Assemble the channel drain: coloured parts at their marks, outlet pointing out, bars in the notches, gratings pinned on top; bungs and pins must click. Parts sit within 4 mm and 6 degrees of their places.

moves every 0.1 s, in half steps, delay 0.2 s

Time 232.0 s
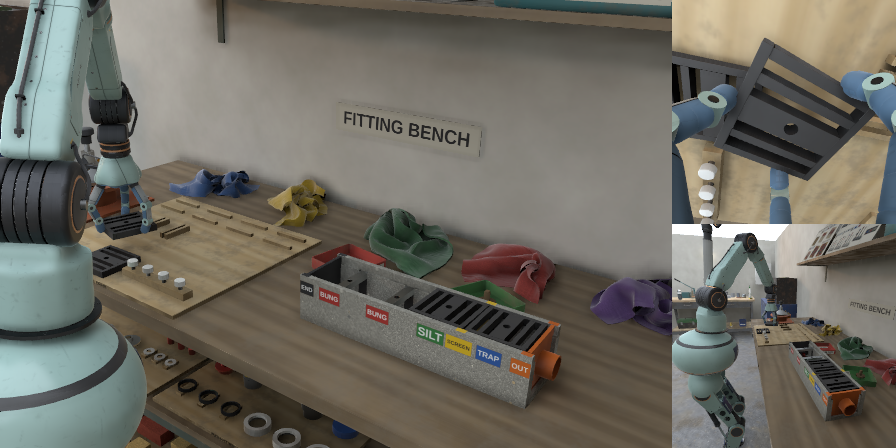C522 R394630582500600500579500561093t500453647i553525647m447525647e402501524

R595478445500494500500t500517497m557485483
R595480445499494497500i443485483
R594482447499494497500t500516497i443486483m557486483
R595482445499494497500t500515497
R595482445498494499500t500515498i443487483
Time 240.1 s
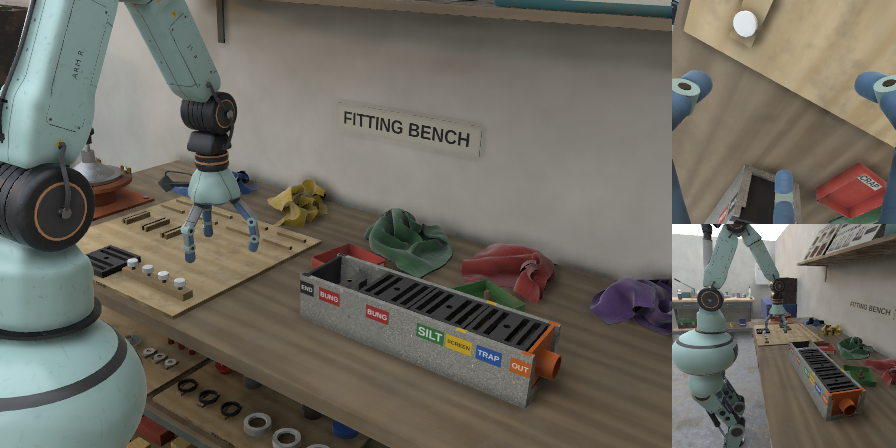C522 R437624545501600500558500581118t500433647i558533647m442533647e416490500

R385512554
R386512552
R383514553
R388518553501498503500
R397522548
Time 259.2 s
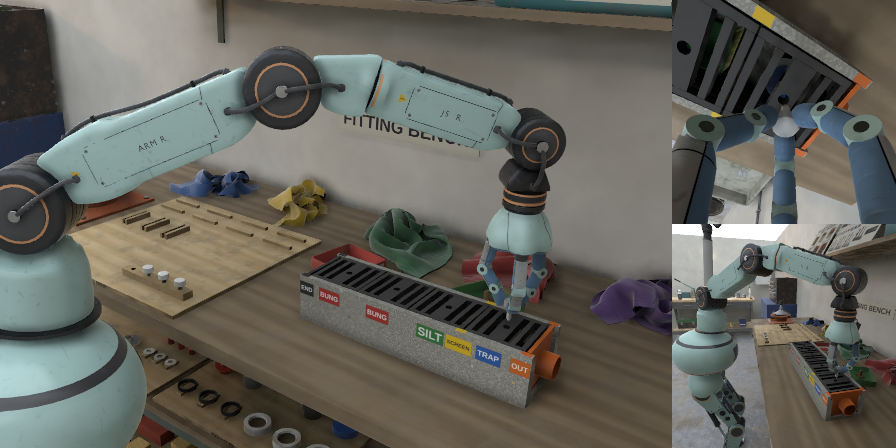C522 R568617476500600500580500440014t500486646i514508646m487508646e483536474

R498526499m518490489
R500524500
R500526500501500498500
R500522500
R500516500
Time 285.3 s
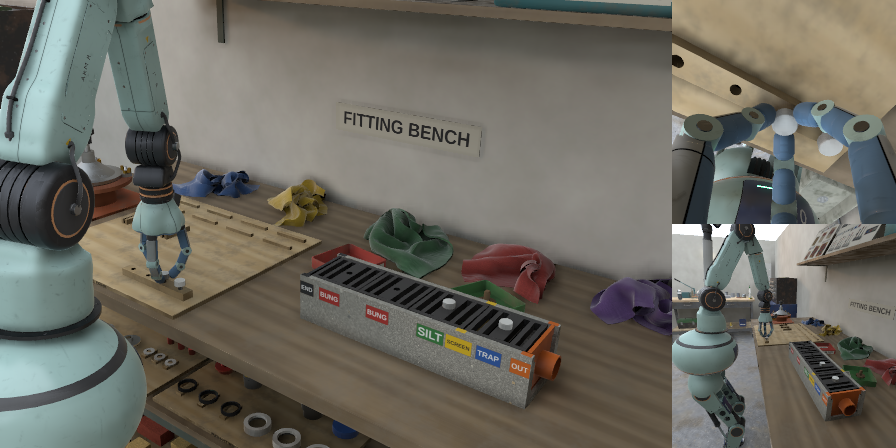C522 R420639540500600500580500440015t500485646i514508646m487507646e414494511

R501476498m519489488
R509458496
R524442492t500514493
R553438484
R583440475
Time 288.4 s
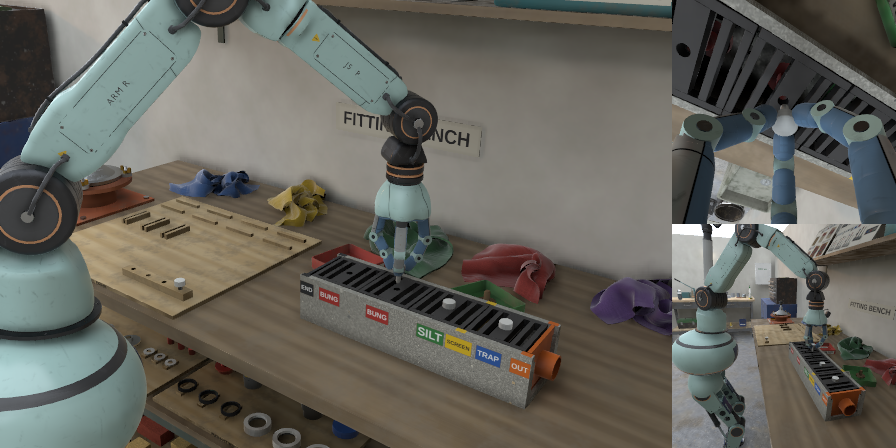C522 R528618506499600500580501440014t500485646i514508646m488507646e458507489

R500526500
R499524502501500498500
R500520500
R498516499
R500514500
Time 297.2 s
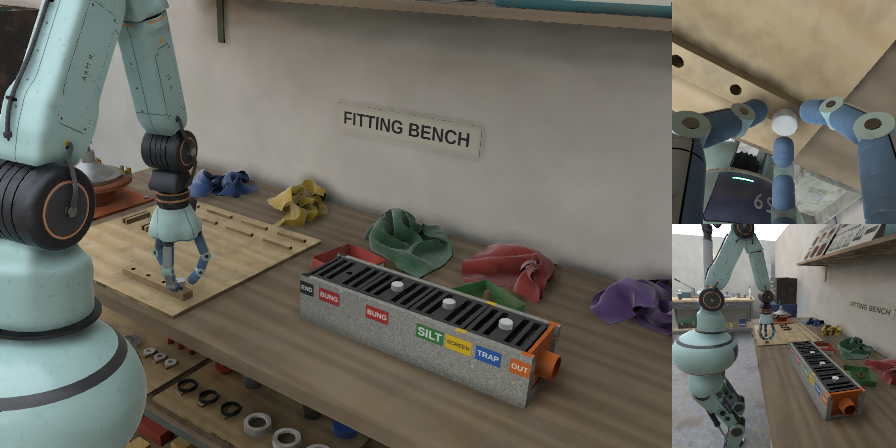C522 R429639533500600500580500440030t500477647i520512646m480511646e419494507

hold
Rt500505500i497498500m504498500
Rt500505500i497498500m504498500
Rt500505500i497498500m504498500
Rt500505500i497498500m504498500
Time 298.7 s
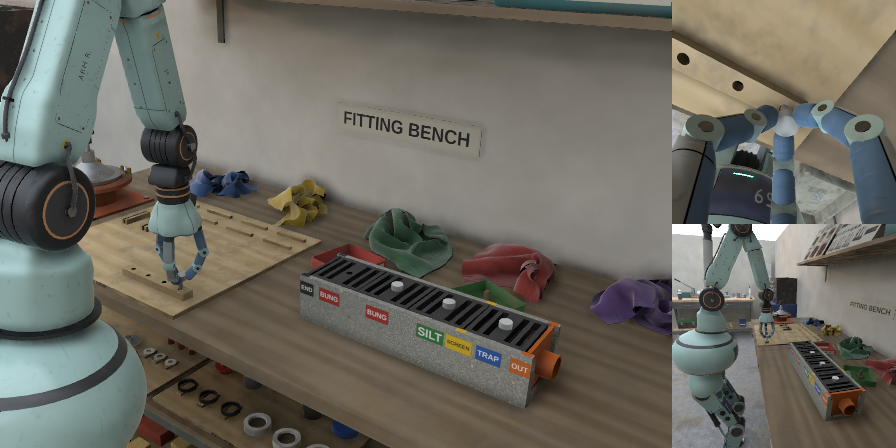C522 R431632533500600500580500440014t500486646i514508646m487507646e417491502

R573434488
R597446487
R611460485
R618470484
R616478483
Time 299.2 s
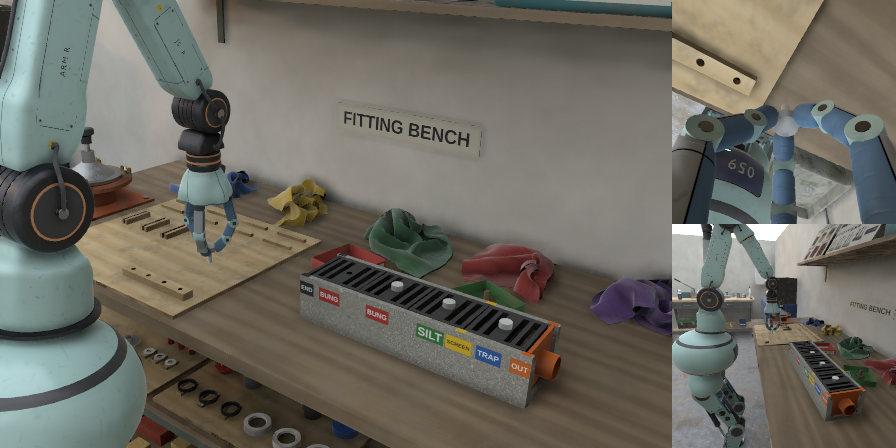C522 R454618530499600501580501440014t500486646i514508646m487507646e416487489

R619484482
R619488482
R619488482
R616490483
R609494484
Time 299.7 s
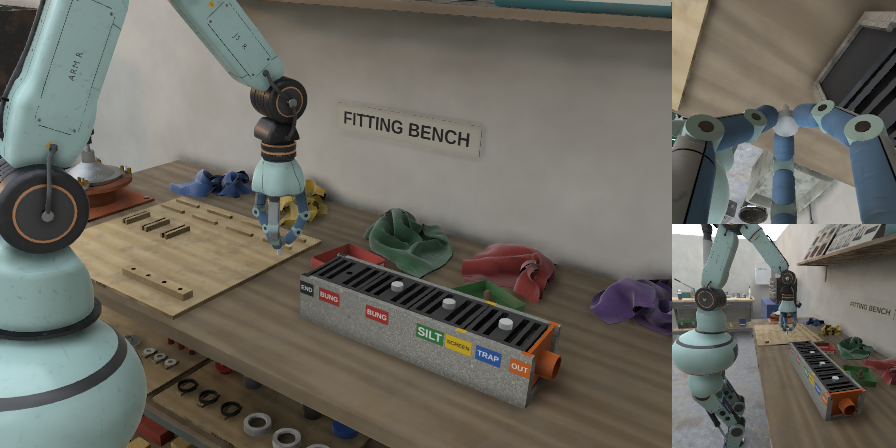C522 R487613524499600500580501440014t500486646i514508646m487507646e430491492

R600498484
R580506489
R558514492
R531520496
R507520499
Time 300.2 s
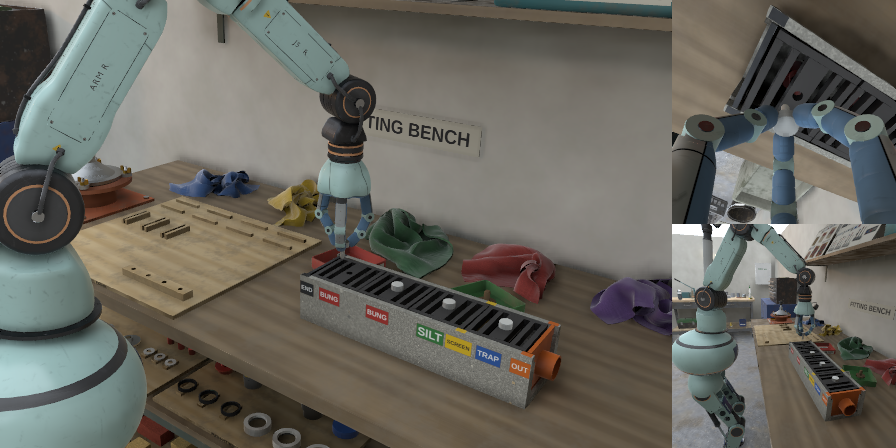C522 R508614521499600500580501440014t500486646i514508646m487507646e444499493

R499512502i482488488m519491488
hold
R500500500498500499500
hold
hold
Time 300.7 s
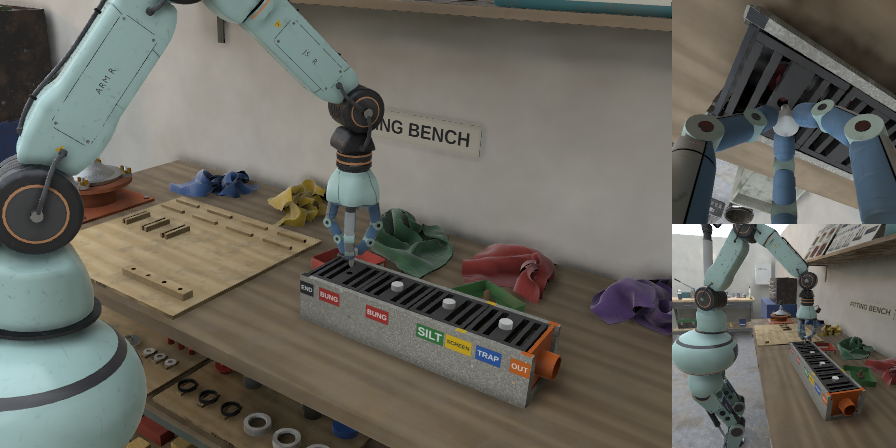C522 R509617521500600499580500440014t500486646i514508646m487508646e446500494

R496508498
R496514495
R496520495501500498500
R496524498
R500526500499500497500
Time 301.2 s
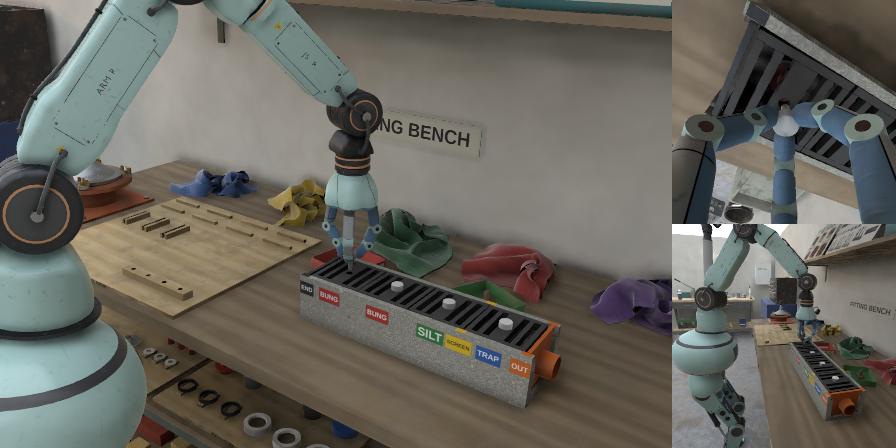C522 R508619520500600500580499440014t500486646i514508646m487508646e447500494

R500526500499500497500
R500522500
R500516500501500498500
R500512500
Ri481490489m518490490
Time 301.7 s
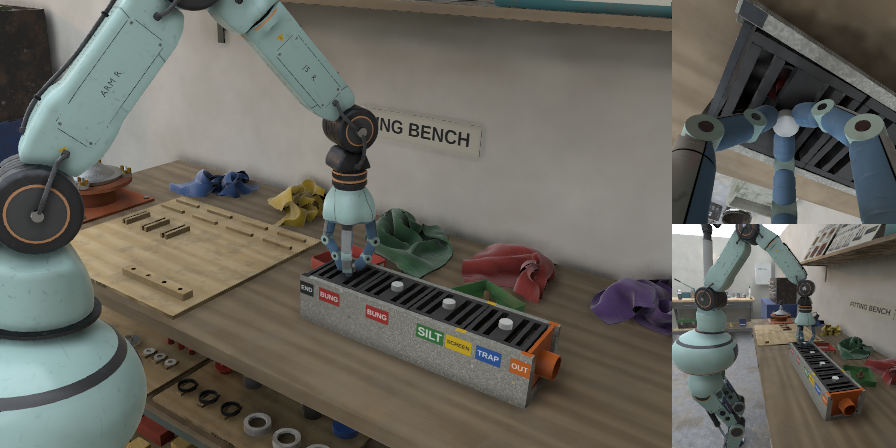C522 R508625520503600500580498440014t500486646i515508645m488507645e449502496

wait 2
Rt500507497i490495495m509495496
R500504500t500499500i500499500m501500500
Rt500498500i502501500m498501500
R500502500t500496500i503502500m497502500
R500500500m497502500
R502498501i502501500
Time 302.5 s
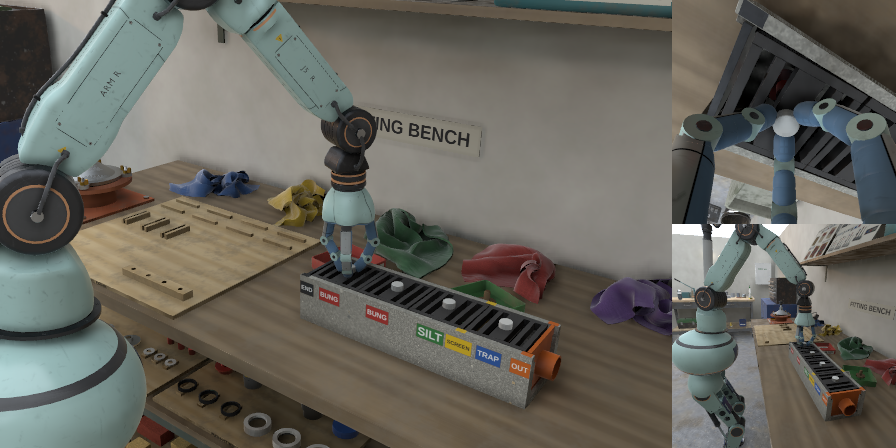C522 R508625520503600500580498440018t500484646i516509646m486508645e448502496

Rm498501500
R500496500t500498500i499500500m498501500
R500490500499500502500t500497501i500500501m498501501
R502484501501500503500i500501501m498501501
R504484500501500503500
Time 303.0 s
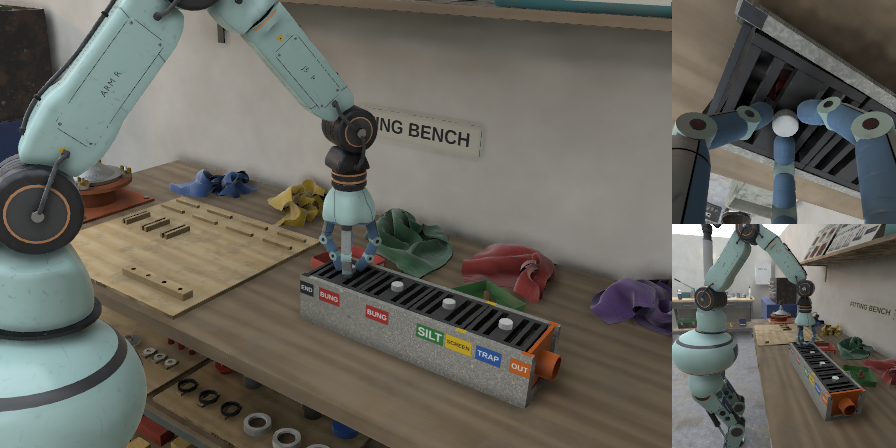C522 R508624520502600499580498440025t500480646i518510646m483510646e448502496

R503486499500500504500t500499500
R502492501
Ri501500500
hold
hold
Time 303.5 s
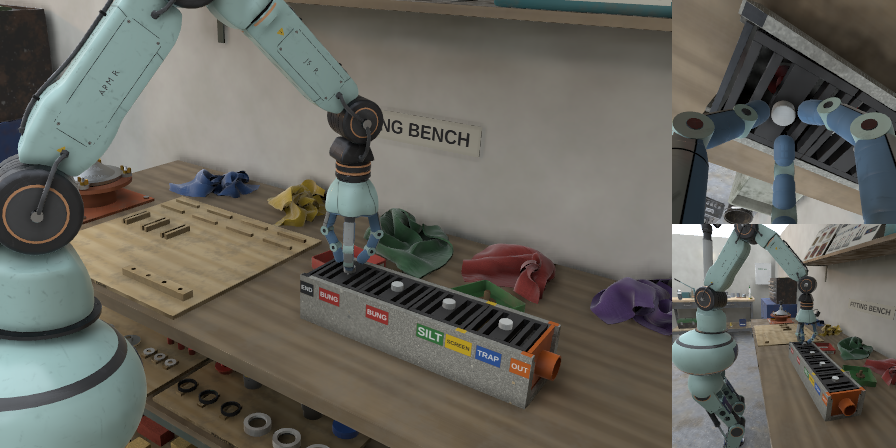C522 R509621520500600500580500440027t500478647i519511647m482511646e448501495

Rt500505500i495498500m503498501
Ri495498500
Rt500505500i495498500m504497500
Rt500505500i495497500m505497500
Rt500505500i496497500m505497500
Rt500505500i495497500m505497500
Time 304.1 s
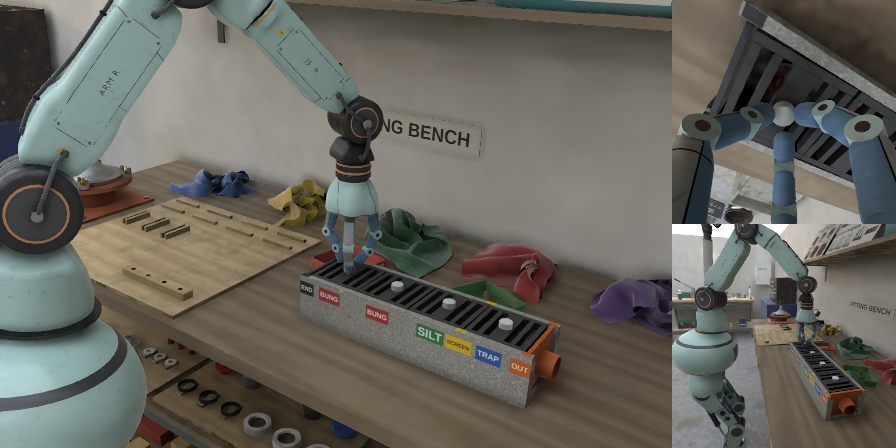C522 R509621521500600500580500440016t500485647i514508647m486508647e448501495

Rt500505500i495497500m505497500
Rt500505500i495497500m505497500
Rt500505500i495497500m506497500
Rt500502500i498499499m502499499
Rt500513493i484491489m516491489
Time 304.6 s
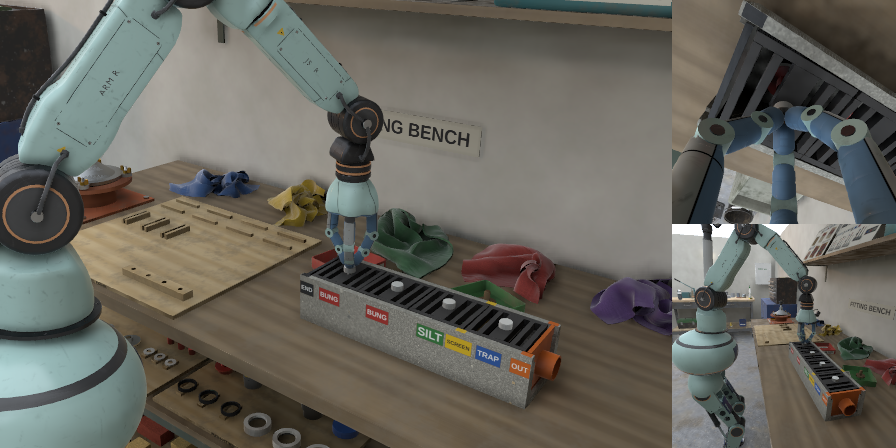C522 R509621520500600500580500440000t500492647i507504648m493504648e448501495

R499504502t500509496i489494494m511494494
R499508502t500504498i494497497m506497497
R500510500
R500516500
R500522500t500512494i486491491m514491491
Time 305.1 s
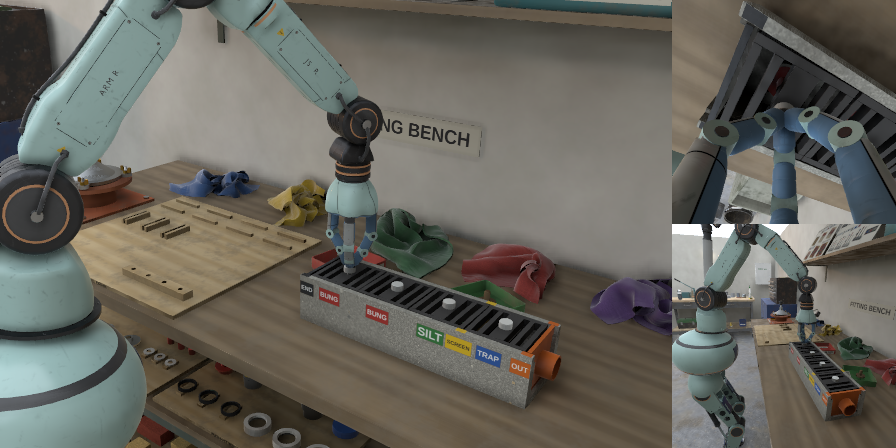C522 R509622521500600500580500440000t500493647i506504647m494504647e448501495

R499522502t500527481i468481470m532481470
R499526502t500539465i457475445m543475445
R500526500t500540463i457475441m544474441
R503526499t500538464i457475442
Rm543475443
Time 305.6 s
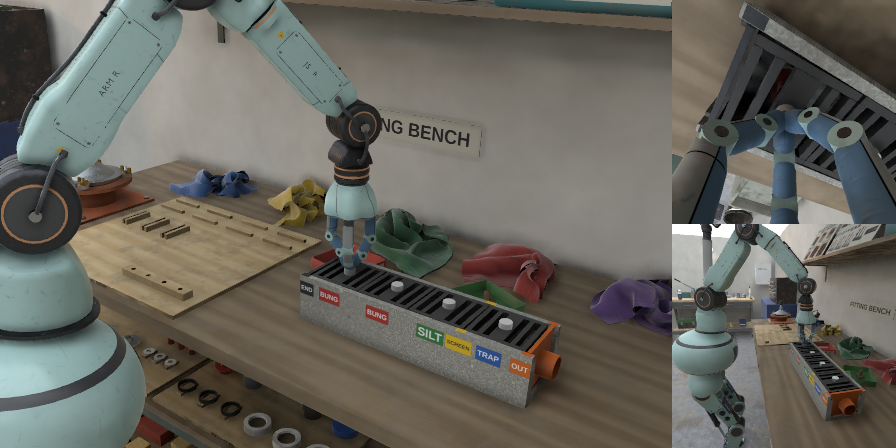C522 R508623521500600500580500440000t500495645i505503645m495503645e449502496

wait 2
R503514499t500531474i461477455m539477455
R501500498t500497502i488493493m512492493
R501472498t500448509i533519509m467518509
R496438500t500432503i566538501m434538501
R478412507t500438496
R457404514t500467492
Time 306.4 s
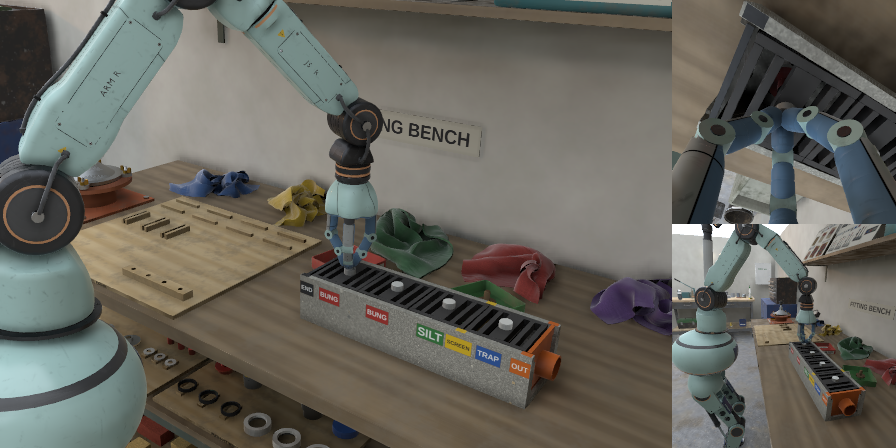C522 R508616521500600500580500440066t500451654i532518654m468518654e445499494

R428416522
R406438530
R392460535
R392476535
R406488530
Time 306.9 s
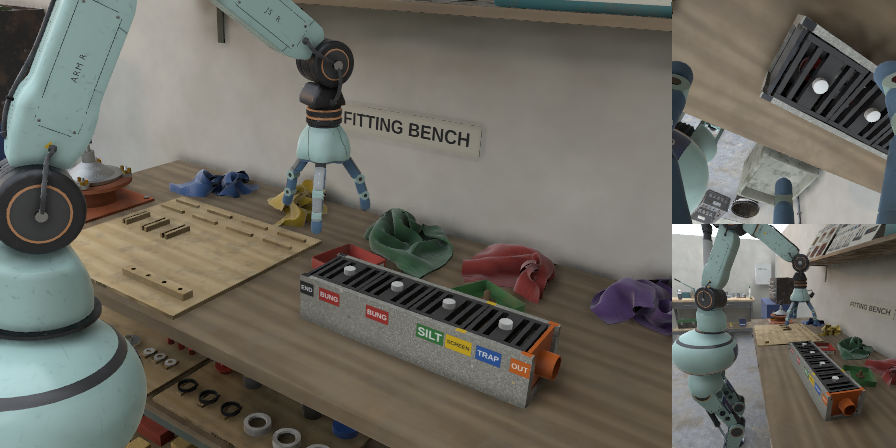C522 R491597527500600500580500440142t500419646i570540647m429540647e424488488

R422492525
R449496517
R470498510
R488500505
hold
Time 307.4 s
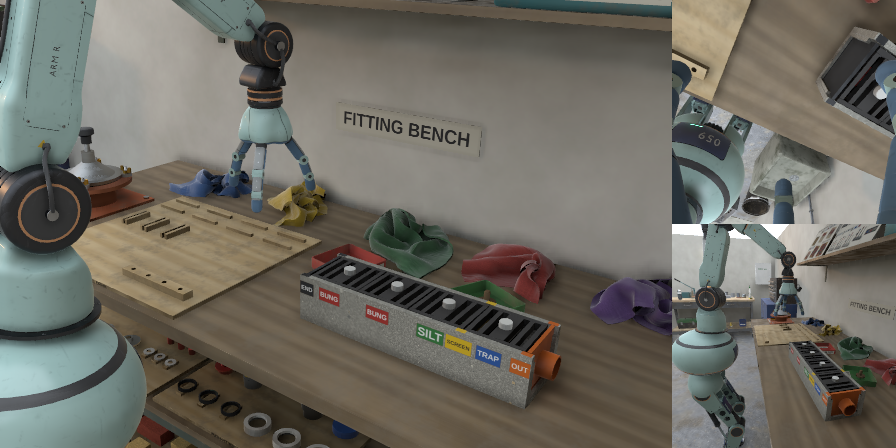C522 R470593534500600500580500440142t500418646i571541647m429540647e414485484

hold
hold
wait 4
R498500499
hold
hold
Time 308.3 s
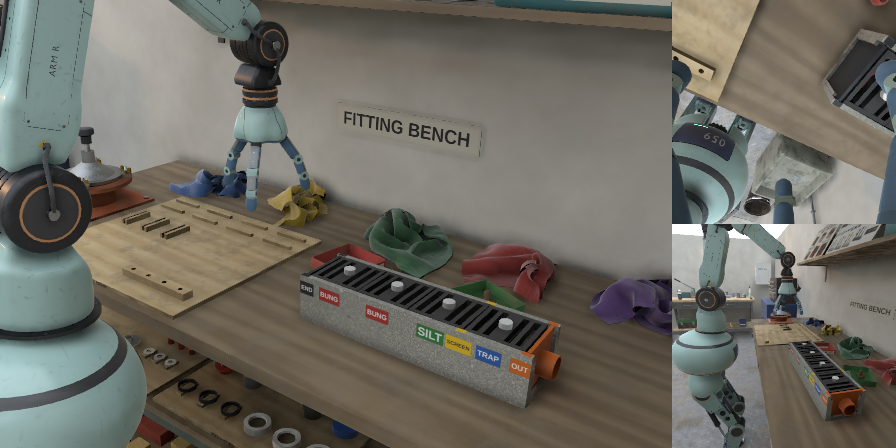C522 R469593534500600500580500440142t500418646i571541647m429540647e414485484

hold
hold
hold
hold
hold
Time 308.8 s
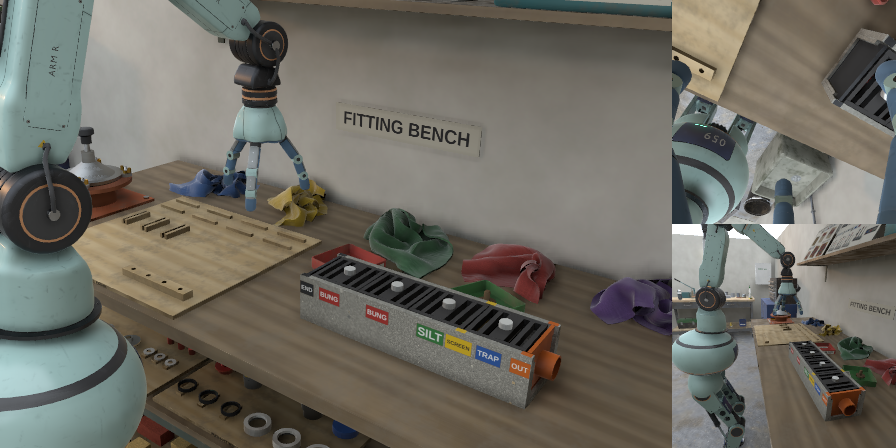C522 R469593534500600500580500440142t500418646i571541647m429540647e414485484

hold
hold
hold
hold
hold
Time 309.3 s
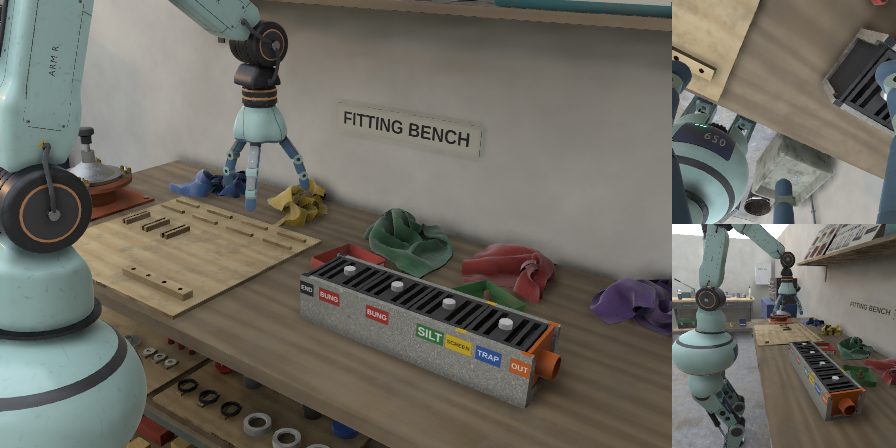C522 R469593534500600500580500440142t500418646i571541647m429540647e414485484

done
